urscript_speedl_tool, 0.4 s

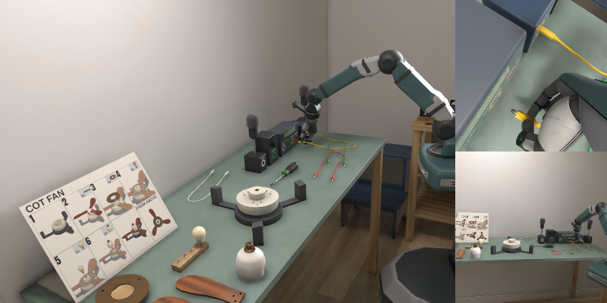R 291 714 1823, -52 77 -37, 50 62 61, 0, tips 19 35 106, 19 55 108, 7 45 62. Base. Camera 746, -4 37 93, 100 10 0

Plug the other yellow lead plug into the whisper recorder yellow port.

speedl(in_tool([0.057, -0.009, 0.005, 0.00, 0.00, 0.00]), a=5)
rq_move(255)
set_thumb([0.000, 0.000, 0.000])
set_index([0.000, 0.000, 0.000])
set_middle([0.000, 0.000, 0.000])
set_base([0.000, 0.000, 0.000])
